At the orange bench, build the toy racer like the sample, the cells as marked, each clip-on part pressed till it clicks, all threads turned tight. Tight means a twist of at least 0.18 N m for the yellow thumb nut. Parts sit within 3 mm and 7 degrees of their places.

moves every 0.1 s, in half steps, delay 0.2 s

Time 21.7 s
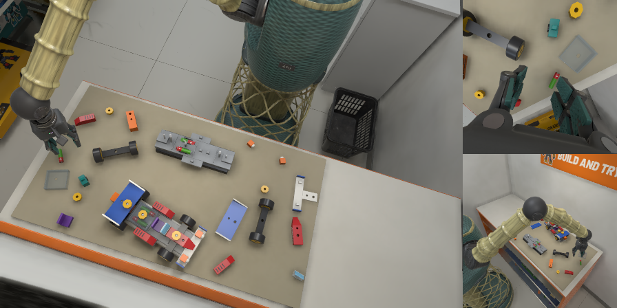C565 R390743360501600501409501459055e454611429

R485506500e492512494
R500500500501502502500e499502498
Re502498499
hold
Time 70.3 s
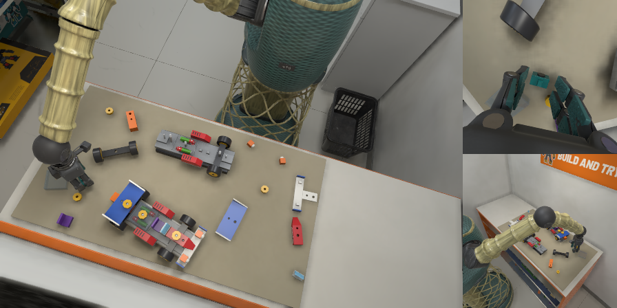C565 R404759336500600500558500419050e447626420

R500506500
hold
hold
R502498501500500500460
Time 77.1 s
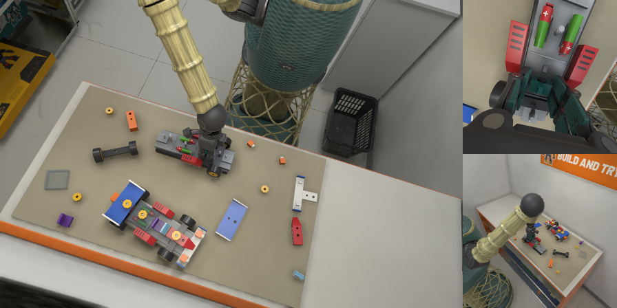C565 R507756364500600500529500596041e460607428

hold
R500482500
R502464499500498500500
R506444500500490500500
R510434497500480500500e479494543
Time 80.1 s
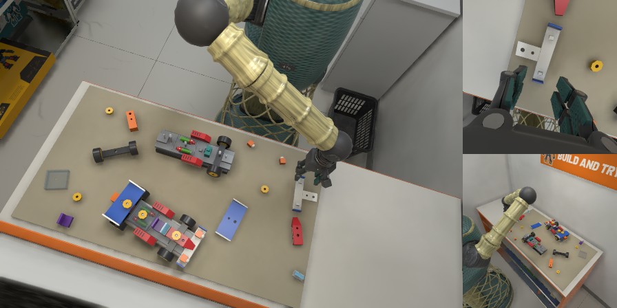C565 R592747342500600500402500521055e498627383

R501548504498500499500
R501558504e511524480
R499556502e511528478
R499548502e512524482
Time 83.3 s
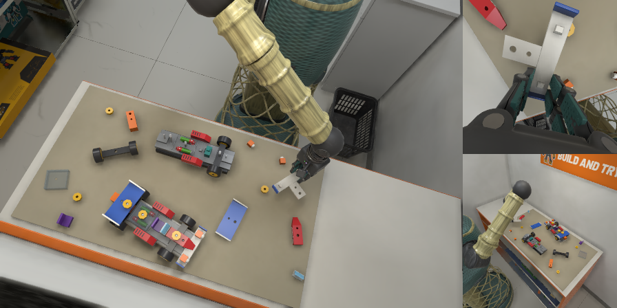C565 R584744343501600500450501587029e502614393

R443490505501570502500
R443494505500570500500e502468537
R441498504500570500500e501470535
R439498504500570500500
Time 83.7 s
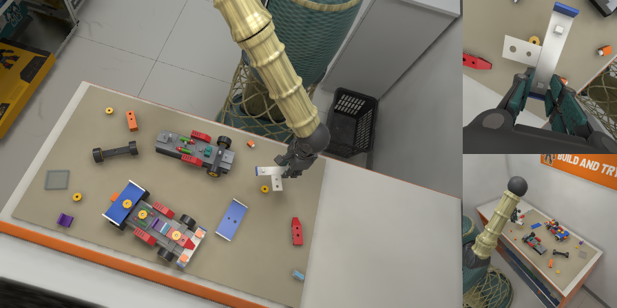C565 R573740344501600500501500600029e502604402

R441498506502570501500
R441500506502572501500
R441500504501572502500
R439500504501570502500
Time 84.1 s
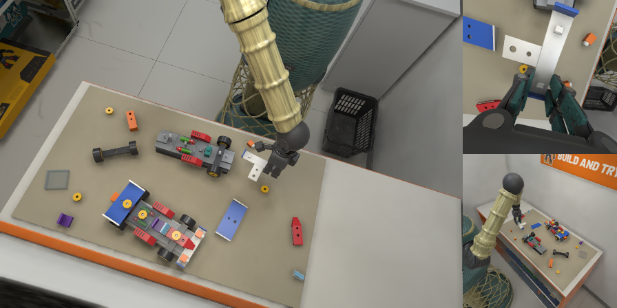C565 R559740345501600500552499585029e503598410

R441498506500570500500
R441500506500570500500
R441500504501572502500e522484519
R443502503501570502500
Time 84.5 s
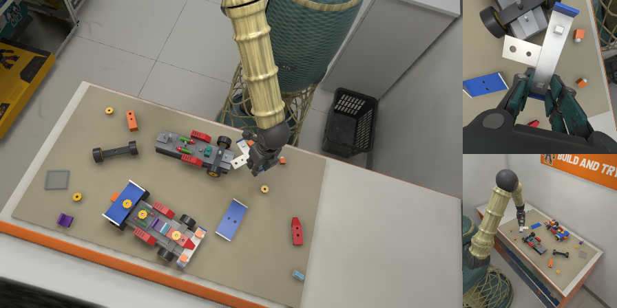C565 R546740346501600500589499545029e507593416

R447506504501564502500
R452510505501558502500
R464510504501542502500
R478508502500524500500
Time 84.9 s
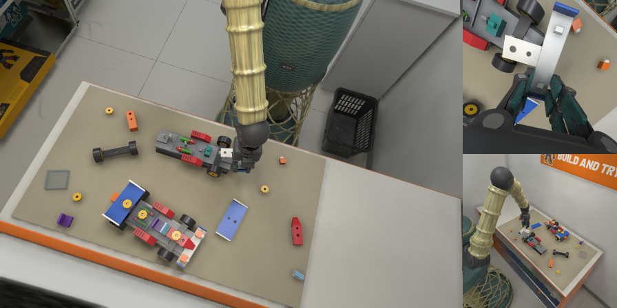C565 R534740346501600500600499499029e511590419

R490504501500512500500
hold
hold
hold
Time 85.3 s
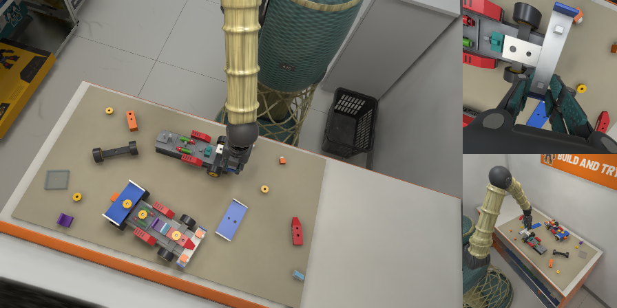C565 R527743347501600500596499471029e514590419

hold
R500502500
R499506498
R499510498501498502500
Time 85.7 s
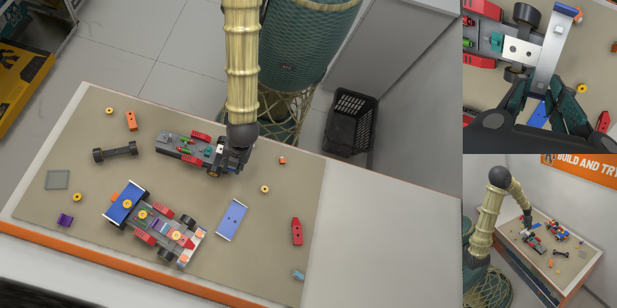C565 R527742347501600500596499471029e514590419

R501512498
R502510499500500500500
R500510500
R500510500
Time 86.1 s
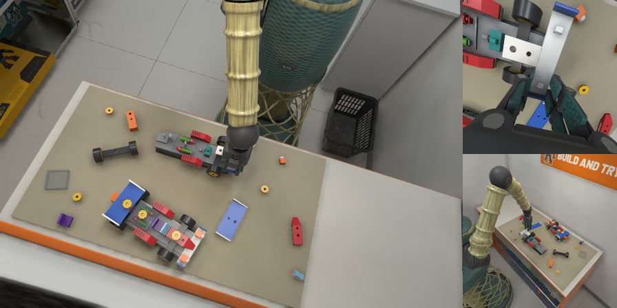C565 R527745346500600500596500472029e515591417

R500510500
R500510500
R501510502
R501510502
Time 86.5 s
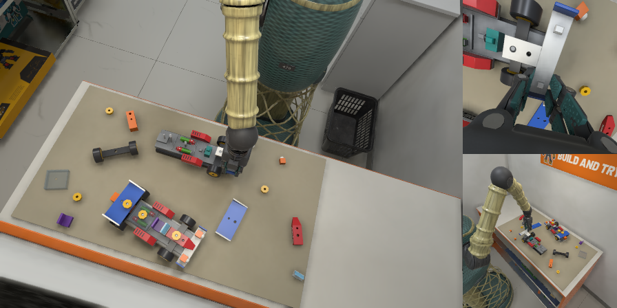C565 R527747346500600500596500471029e515592416

R500510500
R500510500
R500512500
R500510500
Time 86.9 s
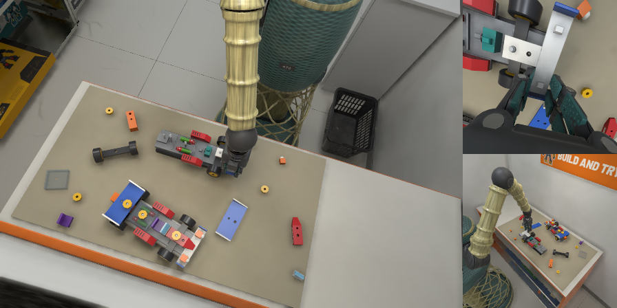C565 R527749346500600500596500471029e515593414

R500510500
R502510499
R502510499
R500510500
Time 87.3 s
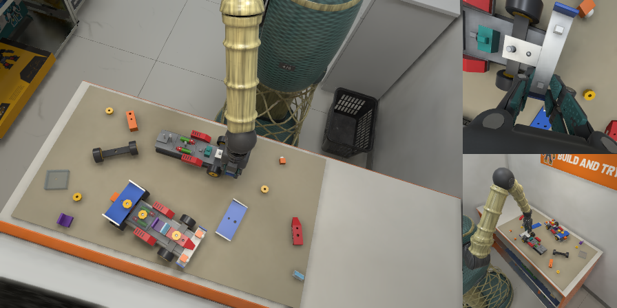C565 R527752346500600500596500471029e516594412

R501510502
R501508502
hold
hold
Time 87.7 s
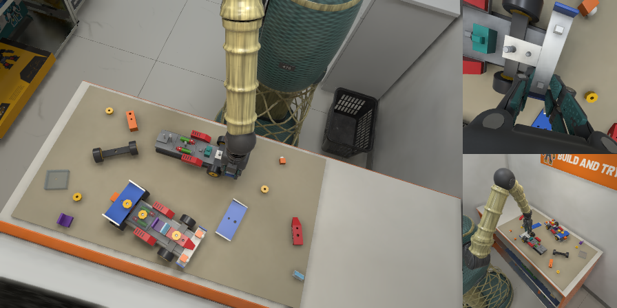C565 R527754347500600500596500471029e516595410

R502500499500500500510
R504500499500500500507
hold
R502500499
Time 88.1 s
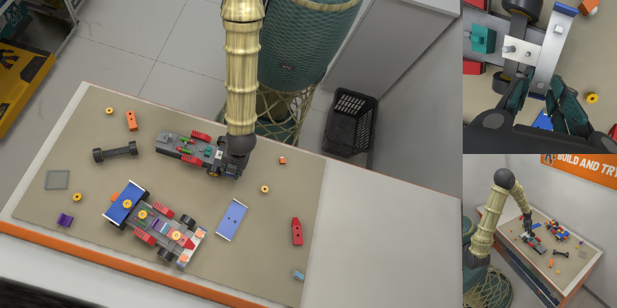C565 R527754346500600500596500471040e516595410

hold
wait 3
R500484500
R500466500
R503452497500498500500
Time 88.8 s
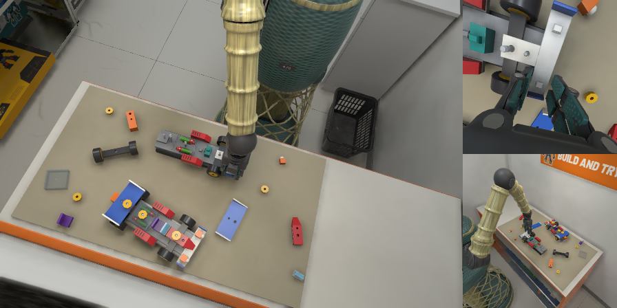C565 R528755346500600500596500471037e516595410

R510446491500496500500
R523458479500496500500
R538474465500494500500
R555490450500492500500e520514474
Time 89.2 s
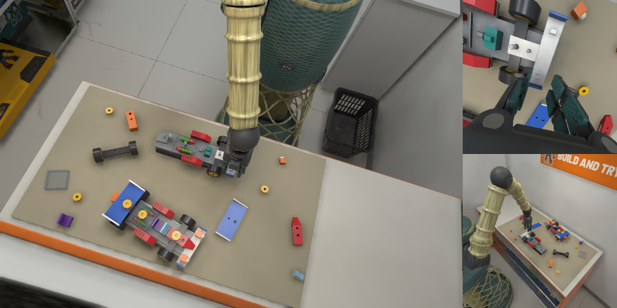C565 R528747346500600500596500472037e516591416

R566498439500490500519e526522460
R573500435500490500500e536528455
R577500433500490500500
R577500432498490501500
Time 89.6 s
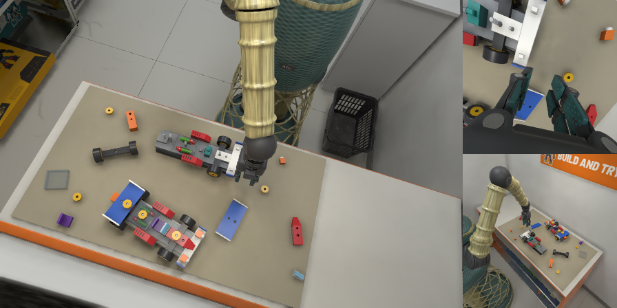C565 R538742337500600500597500478037e521593412

R574500430498490501500
R575502432499488498500
R575502432499488498500
R573504433498490499500
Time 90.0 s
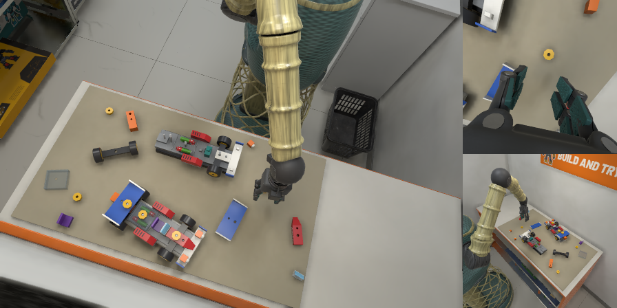C565 R557742320499600501599501486056e530600402

R575508434498490501500
R572516437498490501500
R565524441498490501500e516556452
R546522456e492550456
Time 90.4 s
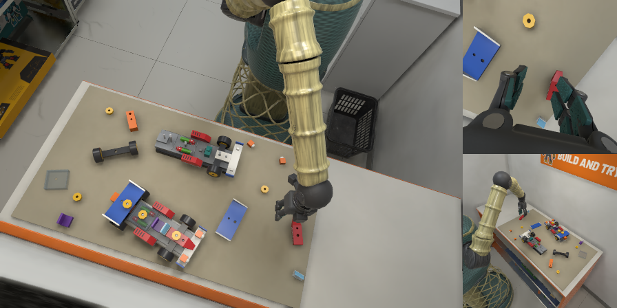C565 R571742307500600500600500494056e539610392

R528516472499496498500
R511508489
hold
R501500502
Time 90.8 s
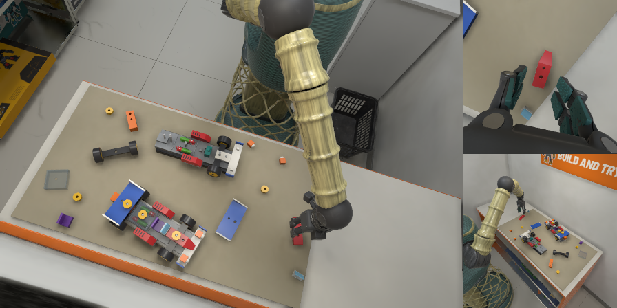C565 R584747295499600501600501500056e541620383

hold
R500502500498500501495
R500512500
R500528500
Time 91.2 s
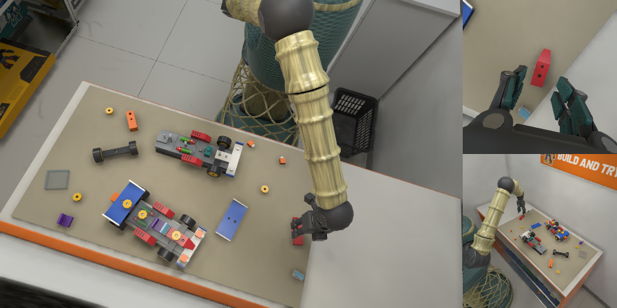C565 R585747295500600500600500501056e541621383

R499546498
R499558498499502498500e489532474
R500554500e476536471
R498544501e484530479
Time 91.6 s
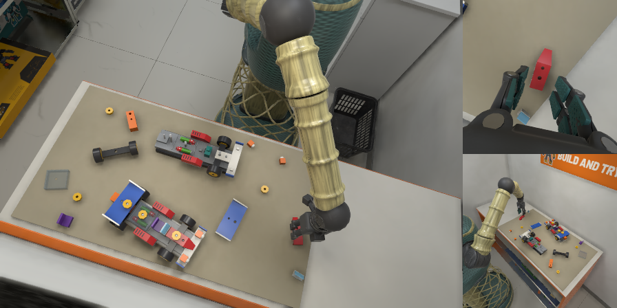C565 R585752295499600500600501501051e543623381

R500530500e499520488
R502518499e502510493
R502510501e501504496
Re502502499
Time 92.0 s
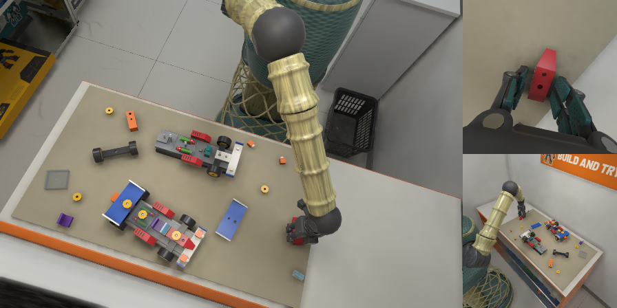C565 R584763295500600500600500500051e539630377

hold
R500498500500500500460
R500498500500500500460
R500500500500500500460
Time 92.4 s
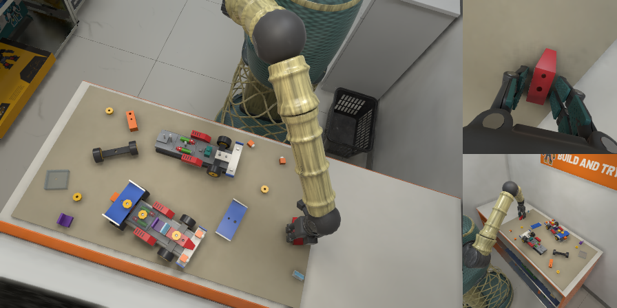C565 R585765295500600499600500500051e540631376

R500500500500500500490
R500500500500500500490
R500500500500500500490
hold
hold
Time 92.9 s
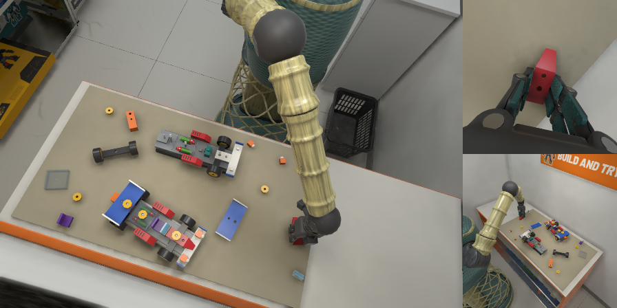C565 R585765295500600499600500500032e540630376

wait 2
R500486500500502500500
R501468502500506500500
R497448505500516500500
R494434508500528500500
R489432511500532500500
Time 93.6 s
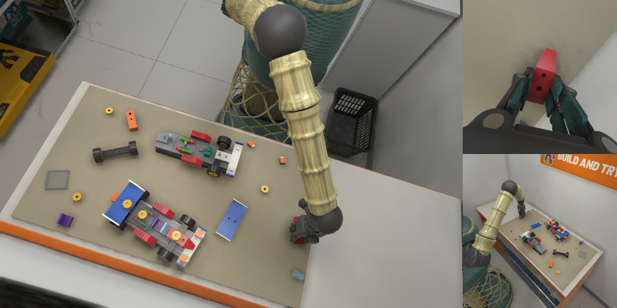C565 R585761295500600499600500498032e540628377

R482440517502532501500e499454534
R476450525502532501500e492456533
R469460529500530500500e493456537
R461470540500532500500
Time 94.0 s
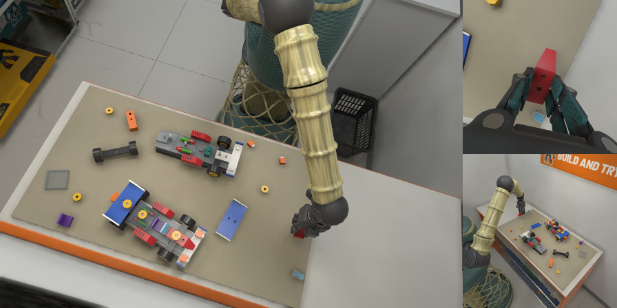C565 R581746298500600500596500472032e541618385

R455476547500536500500
R446486554502538499500
R440494560502542499500
R435498565502546499500
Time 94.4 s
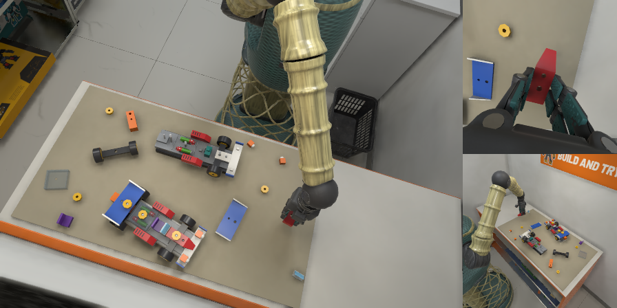C565 R572740307500600499585499448032e540608394

R432498570502548501500
R430498571501550502500
R428500571501550502500e494464547
R430500571502550499500e491470544
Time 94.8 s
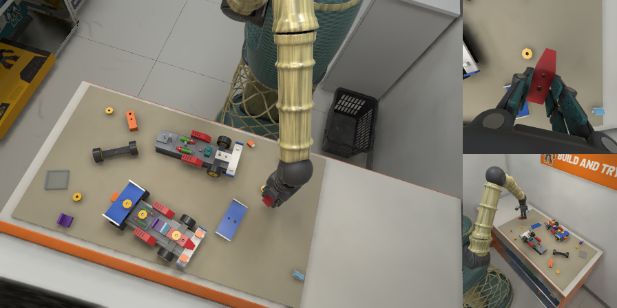C565 R557740322500600500561500421032e538599404

R428500571502550499500e495470543
R428498571502550501500
R431498573502550501500
R430500571502548501500
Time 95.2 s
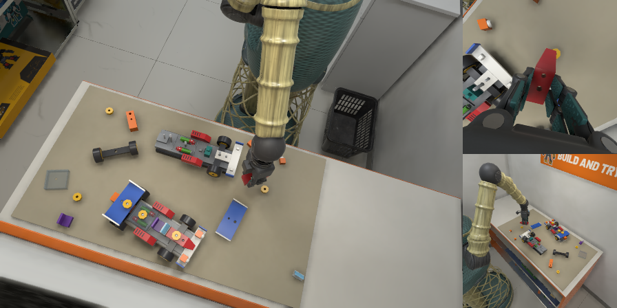C565 R541740338501600500527500404032e537591414

R430500569501548502500
R437504565500546500500
R447508556502540499500
R461512540502528501500
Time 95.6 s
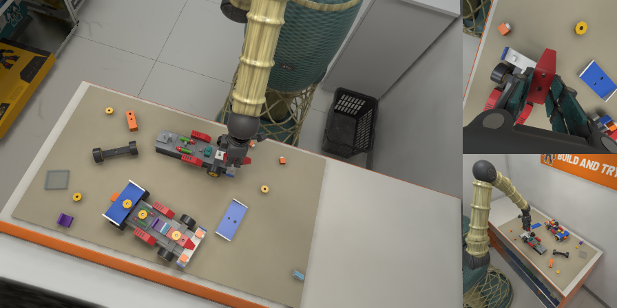C565 R526740353501600500489500401032e536586423

R477510523501516502500
R491506511
hold
hold
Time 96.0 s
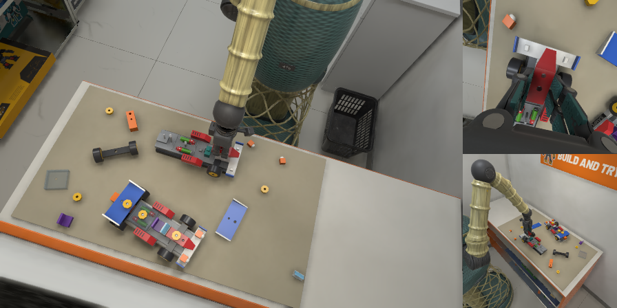C565 R518742361501600500471500404032e535585426

hold
R502502499
R501506498
R499510498501500502500
R499510498
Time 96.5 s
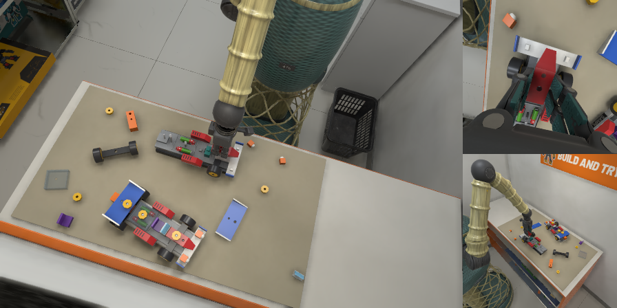C565 R518742361500600500471500404032e535585425

R502510499
R501510502
R500510500
R500510500
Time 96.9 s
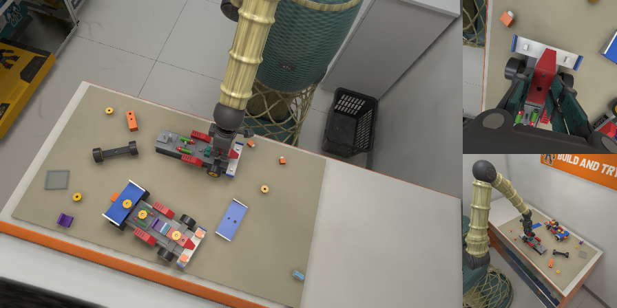C565 R518744361500600501471500404032e536586423

R502508499
R500508500
R500510500
R502510499
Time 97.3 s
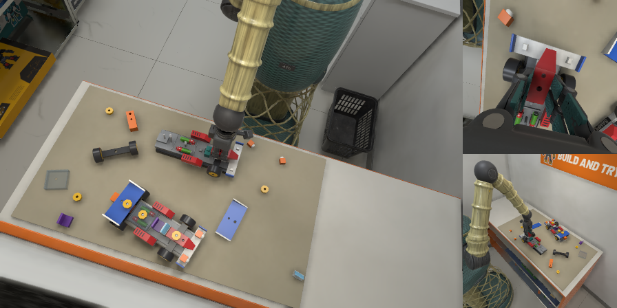C565 R518747361499600501471500404032e536587421

R502510499
R501510502
R501510502
R502510499
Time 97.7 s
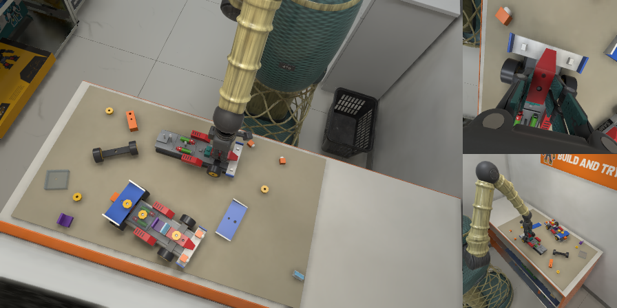C565 R518749361499600501471500404032e535588419

R502510499
R502510499
hold
R502504499
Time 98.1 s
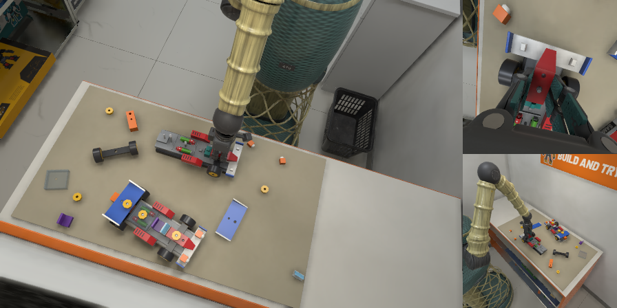C565 R518751361499600501471500404032e535589418

hold
hold
R502500499500500500510
R502500499500500500508
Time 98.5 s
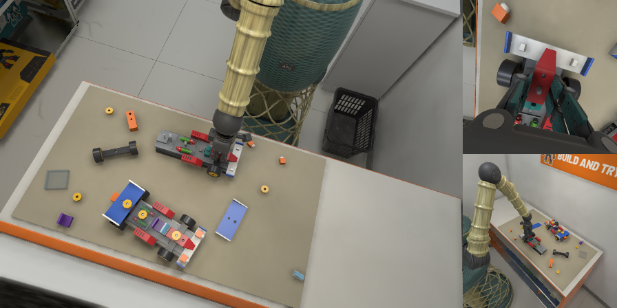C565 R518752361499600500471500404032e535590417

hold
hold
hold
hold
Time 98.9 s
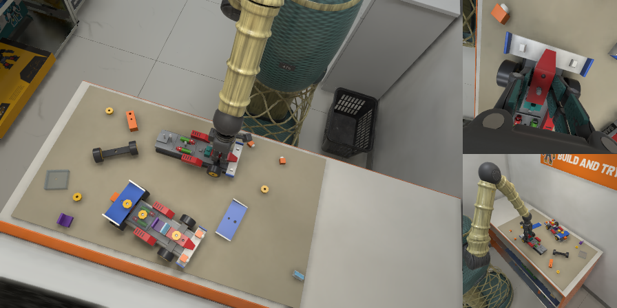C565 R518752361499600500471500404040e535590417

R500484500500498500500e492492515
R500468500500494500500e493484529
R502458499500478500500
R507456496500460500500
R514460490500452500500
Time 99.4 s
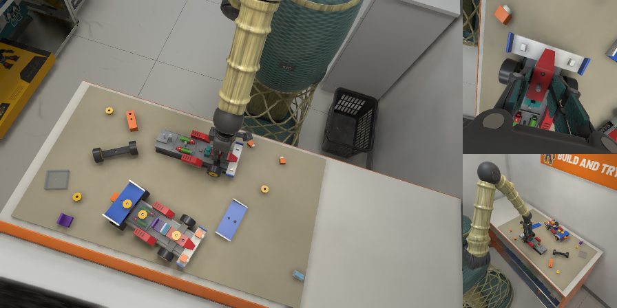C565 R518749361499600500473500404040e534588420

R521468486500450500500
R534480478500446500500
R540488473500442500515
R545496469500438500500
